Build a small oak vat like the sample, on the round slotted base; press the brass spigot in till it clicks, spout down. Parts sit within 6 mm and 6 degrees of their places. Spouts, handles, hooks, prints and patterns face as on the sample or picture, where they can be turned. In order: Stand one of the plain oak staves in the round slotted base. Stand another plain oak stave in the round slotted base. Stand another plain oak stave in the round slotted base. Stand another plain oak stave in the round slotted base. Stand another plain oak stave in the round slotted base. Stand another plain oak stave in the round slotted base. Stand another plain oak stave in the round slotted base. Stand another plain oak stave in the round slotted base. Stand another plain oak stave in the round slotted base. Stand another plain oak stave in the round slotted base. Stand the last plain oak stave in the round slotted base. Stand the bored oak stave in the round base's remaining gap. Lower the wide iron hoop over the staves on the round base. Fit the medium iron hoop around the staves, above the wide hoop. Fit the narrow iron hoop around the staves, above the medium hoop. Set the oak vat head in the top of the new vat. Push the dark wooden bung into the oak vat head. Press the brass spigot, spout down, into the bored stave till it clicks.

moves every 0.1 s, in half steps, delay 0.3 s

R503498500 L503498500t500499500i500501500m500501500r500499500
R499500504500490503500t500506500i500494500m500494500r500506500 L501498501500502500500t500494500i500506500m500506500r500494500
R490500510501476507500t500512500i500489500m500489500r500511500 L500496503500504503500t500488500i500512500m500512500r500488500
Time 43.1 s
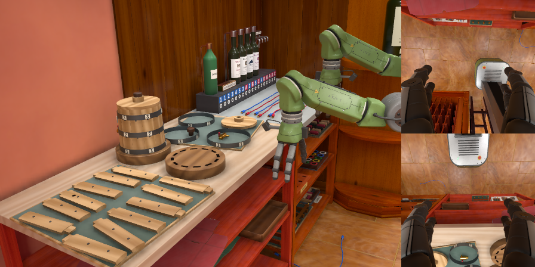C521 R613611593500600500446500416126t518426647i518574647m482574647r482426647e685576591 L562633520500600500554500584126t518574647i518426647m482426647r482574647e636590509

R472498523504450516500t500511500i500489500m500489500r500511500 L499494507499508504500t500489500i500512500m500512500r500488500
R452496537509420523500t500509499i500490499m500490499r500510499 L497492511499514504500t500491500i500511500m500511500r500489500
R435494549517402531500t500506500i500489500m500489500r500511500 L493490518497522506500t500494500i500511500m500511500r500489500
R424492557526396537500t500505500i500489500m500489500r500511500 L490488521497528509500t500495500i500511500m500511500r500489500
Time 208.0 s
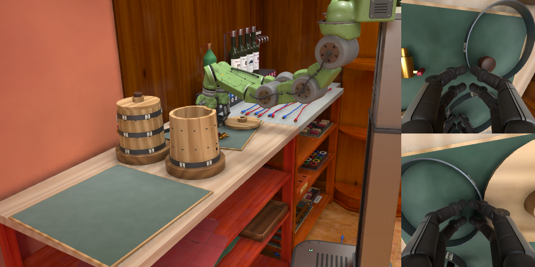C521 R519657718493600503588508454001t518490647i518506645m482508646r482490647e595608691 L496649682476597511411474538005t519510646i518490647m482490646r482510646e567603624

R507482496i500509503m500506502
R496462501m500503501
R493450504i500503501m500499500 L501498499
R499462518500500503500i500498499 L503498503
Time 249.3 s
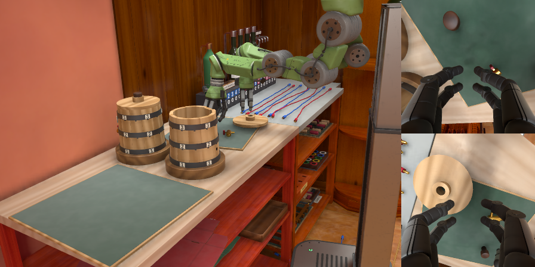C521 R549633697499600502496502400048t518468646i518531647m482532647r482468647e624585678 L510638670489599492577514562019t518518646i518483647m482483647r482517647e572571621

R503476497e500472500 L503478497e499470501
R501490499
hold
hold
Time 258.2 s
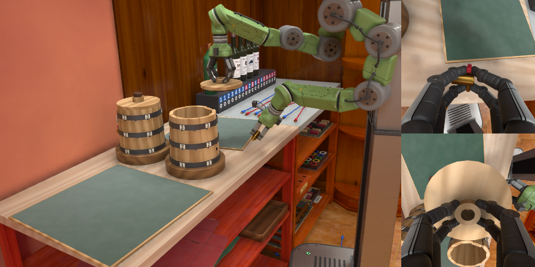C521 R517591649499600499589500454027t519478646i518521646m482521646r482478646e588553658 L553647632463579549552474581003t518511646i518492647m482491646r482510646e634589551

B511544520
B508533515
B506520509
Ri501481493m501481493r501520493
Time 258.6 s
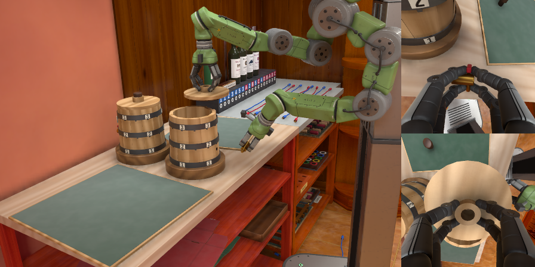C521 R501591617500600500592500460027t519478646i518521646m482521646r482478646e574553634 L538647603461579547545472585003t518511646i518492647m482491646r482510646e626589531

hold
hold
hold
hold
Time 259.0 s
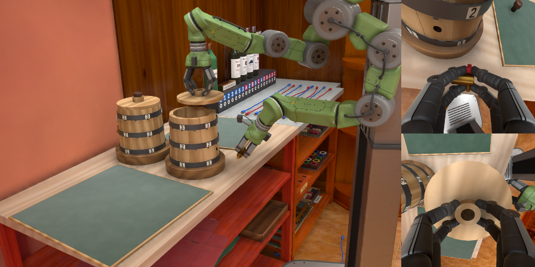C521 R496591605500600500593500463027t519478646i518521646m482521646r482478646e568553624 L534647592459579546543472586003t518511646i518492647m482491646r482510646e623589521

hold
hold
hold
hold
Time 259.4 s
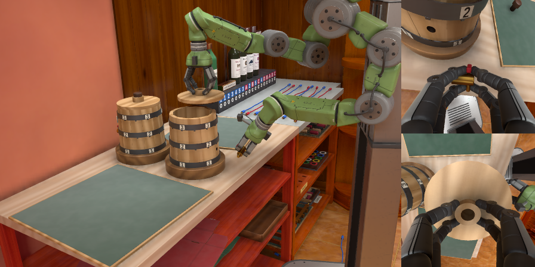C521 R497591607500600500593500463027t519478646i518521646m482521646r482478646e568553624 L534647594459579545543473586003t518511646i518492647m482491646r482510646e624589522

hold
R511498491500496500500
R517504472500492500500
R528510446500488500500
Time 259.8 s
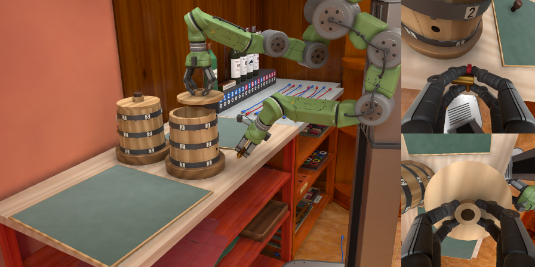C521 R496591605500600500593500463027t519478646i518521646m482521646r482478646e568553624 L534647593459579546543472586003t518511646i518492647m482491646r482510646e624589522

R535514430500484500500
R531512440500486500500
R517508463500490500500
R503506489
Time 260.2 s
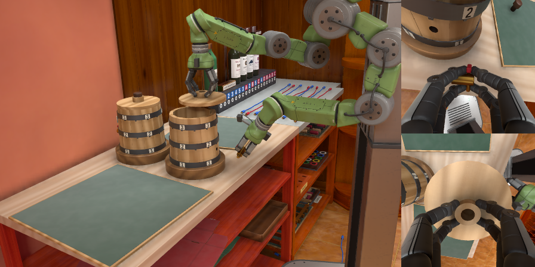C521 R499593601500600500595500467027t519478646i518521646m482521646r482478646e569554622 L534647593459579546543473586003t518511646i518492647m482491646r482510646e624589522

R494504503e493498499
R494500509e496496501
R499496504499500501500e499496501
Re500498500
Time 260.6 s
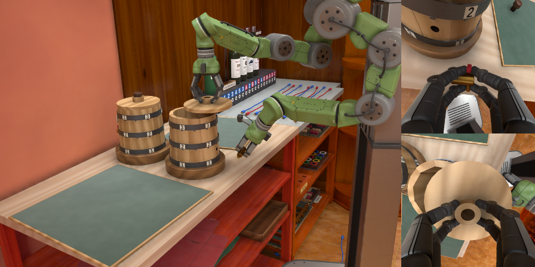C521 R503595591500600500597500475027t519478646i518521646m482521646r482478646e571556618 L534647593459579546543473586003t518511646i518492647m482491646r482510646e624589522

hold
R500494503t499512496i501481493m501481493r501520492
R476500513499500504500i501481493m501481493r501520492
R449504523499500510500i501481493m501481493r501520492
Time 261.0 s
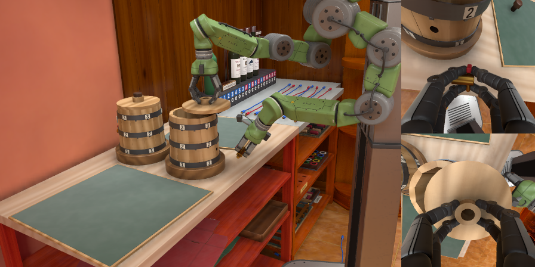C521 R501596592500600500597500474027t519478646i518521646m482521646r482478646e571556618 L534647593459579546543473586003t518511646i518492647m482491646r482510646e624589522

R441506526497500511500i501481493m501481493r501520492
R448502524499500510500i501481494m501481493r501520493
R465500519500500508500i501481494m501481493r501520493
R480500511i501481493m501481493r501520492
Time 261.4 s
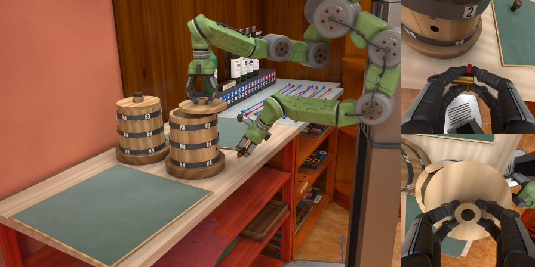C521 R496597594497600499597503475027t518478646i518521646m482521646r482478646e568557619 L534647593459579546543473586003t518511646i518492647m482491646r482510646e624589522

R493504504499500504500
R501508501
R509508503
R511502503
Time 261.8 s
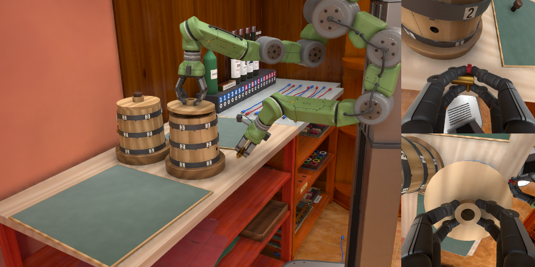C521 R487598598492600499597507475027t518478646i518521646m482521646r482478646e563558620 L534647593459579546543473586003t518511646i518492647m482491646r482510646e624588522

R514498503500500500500
R514498503500500497500
R510502501501500493500
R504506501501500487500
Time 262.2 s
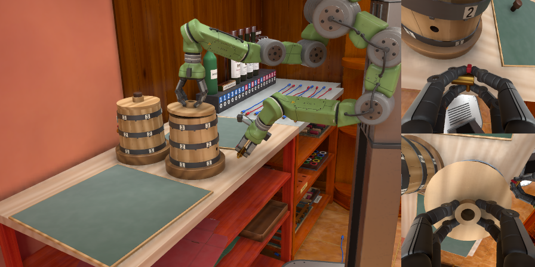C521 R488600598491600498596508475027t518477646i518521646m482521646r482478646e564560620 L534647593459579546543473586003t518511646i518492647m482491646r482510646e624588522

R499508501503500489500
R499508501501500493500
R500504500 Li500522488r500480491
hold
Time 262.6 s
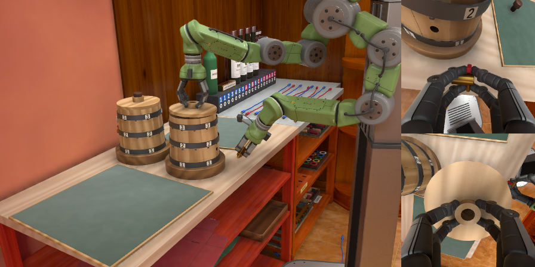C521 R489601598496600499597503475027t518477646i518521646m482521646r482478646e563559620 L534647593459579546543473586003t518511646i518492647m482491646r482510646e624588522

hold
hold
R503502503t500509497i501486495m501486495r501515495 L501498507500506500500
Rt500503499i500495499m500495499r500505499 L502496518499512501500e489514506
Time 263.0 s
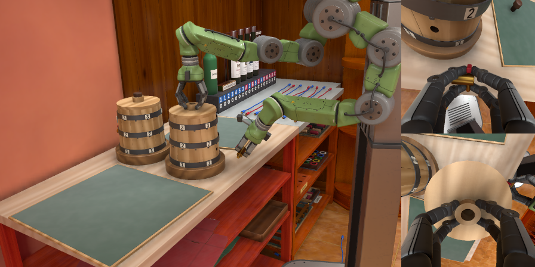C521 R488602598499600500597500475027t518477646i518521646m482521646r482478646e561558619 L534647593459579546543473586003t518511646i518492647m482491646r482510646e624588522

R504500504t500499500i500501500m500501500r500499500 L503492537497524503500
Rt500499500i500501500m500501500r500499500 L506488551496538504500
R504498504t500498500i500502500m500502500r500499500 L507484564497550506500
R503496503t500498500i500502500m500502500r500498500 L509482571499558507500
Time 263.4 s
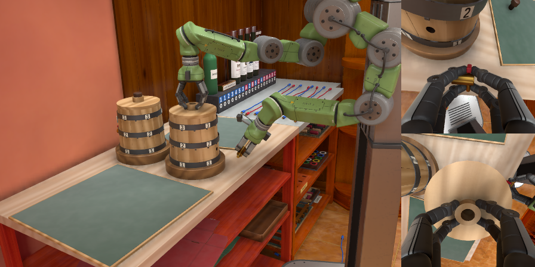C521 R489602598499600500597501475028t518477646i518521646m482522646r482478646e561558619 L534647595461579547546473584003t518511646i518492647m482491646r482510646e623589523

R503484503t500495500i500507500m500506500r500495500 L510478572501564510500
R503470503t500495500i500507500r500494500 L513476566503568511500
R504464510500504500500m500505500 L513480549506566508500
R503468523500508500500 L509482531509564506500
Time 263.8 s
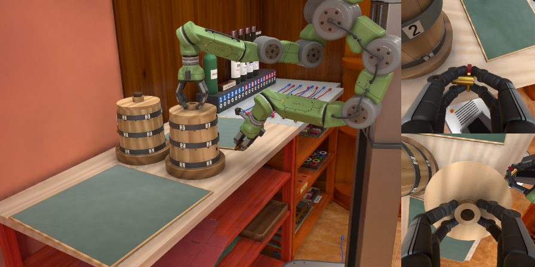C521 R489602598499600500597500475033t518474646i518523646m482524646r482476646e561558620 L535645607474579556572477566003t518511646i518492647m482491646r482510646e615593527

R499480552501518499500t500500501 L501492504511558503500
R495494579504528499500m500501501 L493500479516552498500
R494506606507534496500 L486512449520538491500
R492508616507538496500 L481518428523524489500
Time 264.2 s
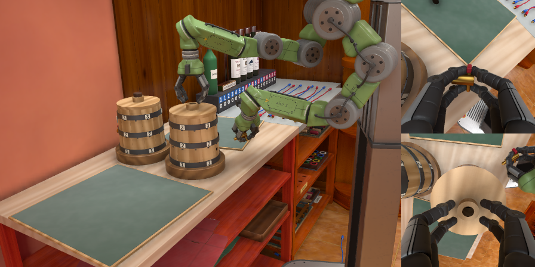C521 R489596600499600500596501472044t518470646i518530646m482530646r482470646e561554620 L538641618498576565595481526003t518511646i518492647m482491646r482510646e605595535

R492514619506538497500 L484522417525510486500
R494522615504536501500r500500501 L485520412528500486500
R496538609503534503500 L485518415530492487500
R498550605500534503500 L484516419530488490500
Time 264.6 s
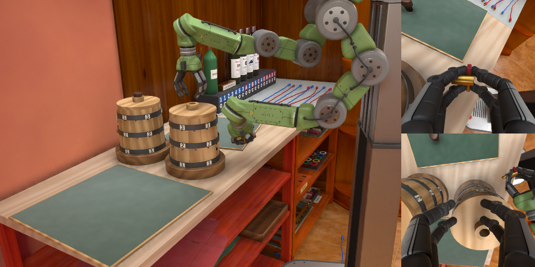C521 R487596620502600503587500451044t518470647i518530646m482531647r482470646e560552628 L536642609520566572597476495003t518511646i518492647m482491646r482510646e597596540

R498564599500534503500 L483512427531486494500
R496574595499534504500 L478508431533484498500
R498584591497536506500 L471502435533482504500
R498586588496538504500 L468498438531482508500
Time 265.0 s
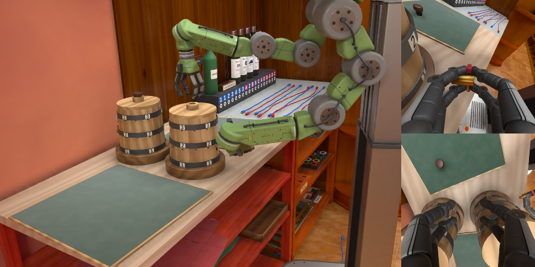C521 R485604643502600504572501431044t518470647i518530646m482531647r482469647e560557638 L532646592522547585595470492003t518511646i518492647m482491646r482510646e594597539

R501586585497542503500 L469494446527484510500
R501584585500544503500 L474492455523486511500
R502580583500542503500 L481494468514490508500
R502570578500540503500 L489496480509494506500
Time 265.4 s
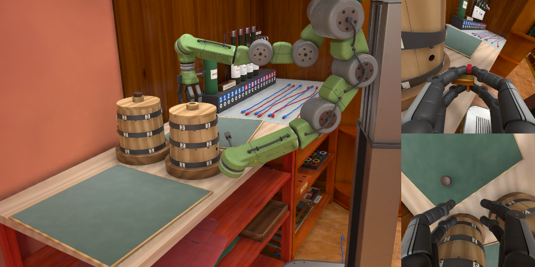C521 R484620662501600501552500415044t518470647i518530646m482531647r482470647e559565647 L526646579511526596596474497003t518511646i518492647m482491646r482510646e588599537

R502552558500530503500
R500536537503518503500 L500498497501498501500
R502522516503508503500
R503514503
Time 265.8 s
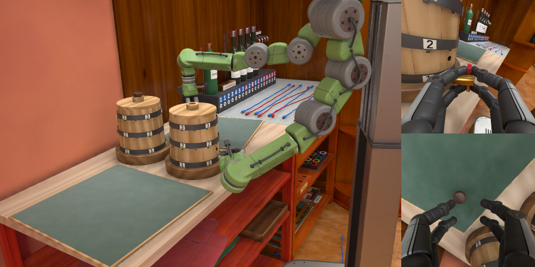C521 R484637679501600499525499403044t518470647i518530646m482531647r482470647e557569656 L521644572502515599598480501003t518511646i518492647m482491646r482510646e584599534

R503506497
R501502499500500500500 L503498500
R501498499
hold
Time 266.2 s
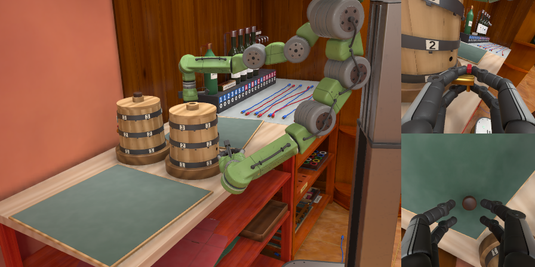C521 R484643684500600500516500401044t518470647i518530646m482531647r482470647e556570658 L521644572501514599598480502003t518511646i518492647m482491646r482510646e584599534

R503500500t500504500i500498501m500497500r500504500
R503516500t500505500i500496501m500495500r500505500
R504532499i500495501
R504538499t500505498i500493498m500493498r500507498
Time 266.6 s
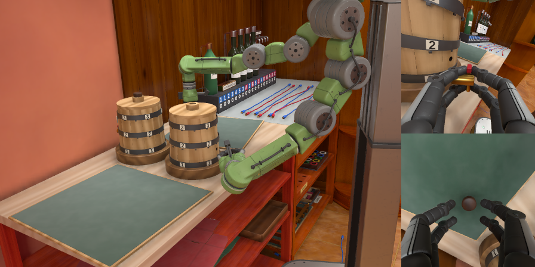C521 R484644684500600500516500401044t518470647i518530646m482531647r482470647e556570658 L521644572501514599598480502003t518511646i518492647m482491646r482510646e584599534

R503532500t500500499i500498500m500499500r500501500
R503526500t500499500
R503522500
R503514500i500501500r500499500
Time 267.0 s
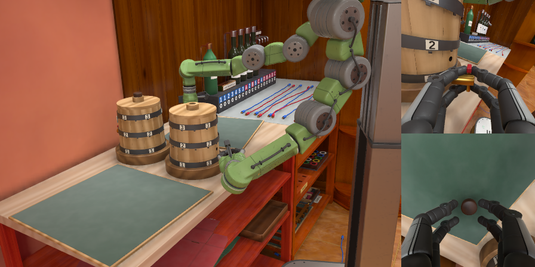C521 R484649684500600500516500401034t518475647i518525647m482525647r482475647e555571658 L521644572501514599598480502003t518511646i518492647m482491646r482510646e584599534

hold
hold
hold
Rt500505500i500494500m500495500r500505500 L501494501501502501500
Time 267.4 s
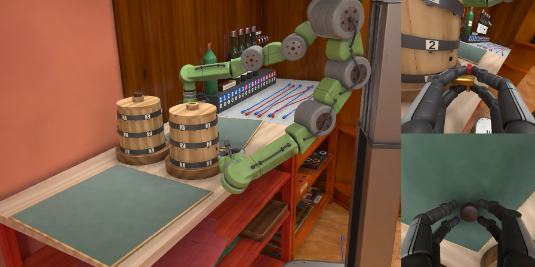C521 R484654684500600500516500401035t518474646i518525647m482525647r482475647e554572659 L521644572501514599598480502003t518511646i518492647m482491646r482510646e584599534

Rt500510500 L501488501503504503500
Rt500505500m500495500r500505500 L501480504504506504500
Rt500505500i500494500m500494500r500505500 L501476507507508504500
Rt500503500i500495500m500495500r500505500 L501478504507508504500
Rt500503500i500496499m500496499r500504499 L500484503504506504500
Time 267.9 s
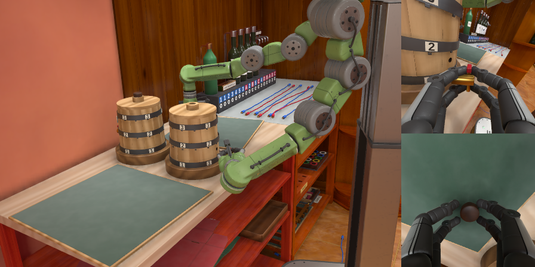C521 R484654684500600500516500401027t518479647i518522647m482522647r482478647e555572659 L521643572502514599598481500003t518511646i518492647m482491646r482510646e584599534

R504498499t500508497i500489496m500489496r500511496 L501490501
Rt500511496i500484494m500485494r500515494
Rt500509496i500487495m500487495r500513495 Le501516501
R503494500t500507497i500490496m500490496r500510496e496496501 Le501516501
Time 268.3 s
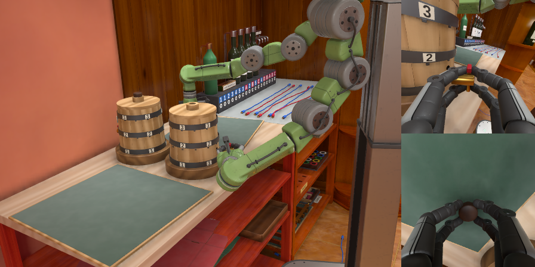C521 R484654684500600500516500401017t518484647i518517647m482517647r482483647e555572659 L521640573507510599599484495003t518511646i518492647m482491646r482510646e582598533

R503482500t500506498i500492497m500492497r500508497e500496500
R503466500t500505498i500493497m500493497e503494500
R501438499m500493498r500507498e506490497
R503414497t500504499i500494498m500494498r500506498e506480497 Le496504499
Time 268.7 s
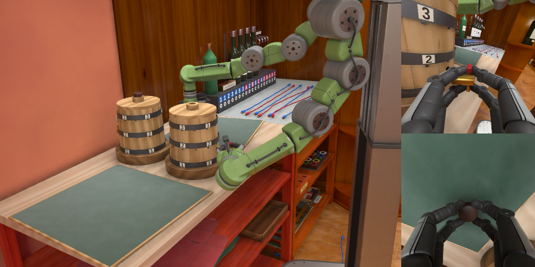C521 R484654684500600500516500401011t519487646i518514646m482514646r482486645e555572659 L521639573507510599599484494003t518511646i518492647m482491646r482510646e582599534

R501406482500504500500
R503412463500508500500
R498420434499514499500i500494498m500495498r500506498
R495424408499520499500t499503499i500496499m500496499r500504499
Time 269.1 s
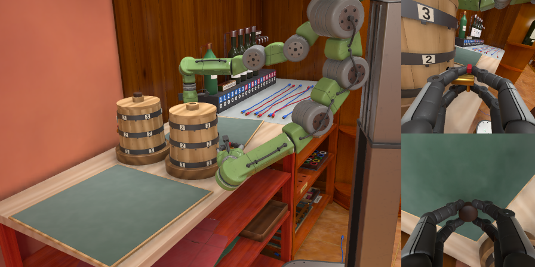C521 R484643684499600500516500401012t519486646i518514646m482515646r482485646e557570658 L521639573507510599599484494003t518511646i518492647m482491646r482510646e582599534

R495424391499524499500t499502499m500497499r500503499
R495424385499526499500i500497499
R494424384499528499500t500501499i500498499m500498499r500502499
R495426385499528499500t500502499e488460452
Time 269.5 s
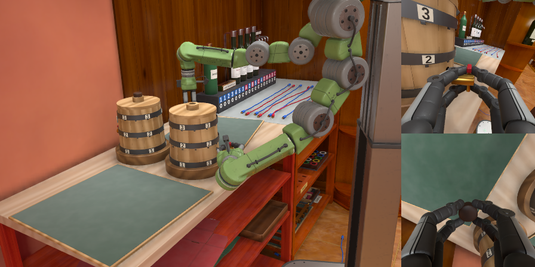C521 R483626672499600500507500400012t519486646i518515646m482515646r482485646e558565652 L521639573507510599599484494003t518511646i518492647m482491646r482510646e582600534

R495426385499526499500t500503499i500496499m500496499r500503499e486462452
R495426385499526499500t500505498i500493497m500493497r500507497e483458452 Le496498499
R495424385499526499500t500507498i500491497m500491497r500509497e480452449 Le497502500
R495426388499526499500t500506498e478458451
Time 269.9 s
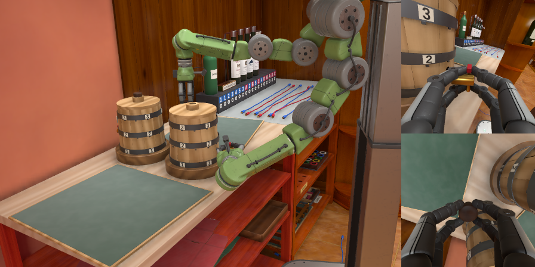C521 R481611649499600501488500401014t519485646i518515646m482516646r482485646e559558642 L521639573507510599599484494003t518511646i518492647m482491646r482510646e582600534

R495426391499526499500e476460451
R495432400499524499500i500492497m500493498r500507498e477456452 Le499502499
R498448425500518500500t499504498i500494498m500494498r500506498e483464463
R500466452500512500500t499503499i500495499m500495499r500504499e487480476
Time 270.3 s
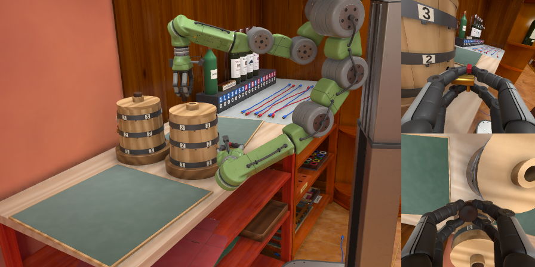C521 R480596626500600501470501405012t519487646i518514646m482515646r482486645e556550631 L521639573507510599599484494003t518511646i518492647m482491646r482510646e582600534

R503482477i500496499m500496499
R504492496497502500500t500503499r500503499
Rt500502499m500496499
Ri500497499m500497499r500502499
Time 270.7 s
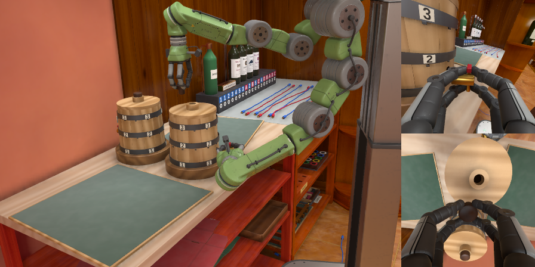C521 R479585609500600501457501410012t518486646i518514646m482515646r482485646e552543623 L521639573507510599599484494003t518511646i518492647m482491646r482510646e583600534

Ri500498499m500498499
R503498500
Ri500496498m500496498r500504499
Rt500504499i500494498m500494498r500505499 L503496500
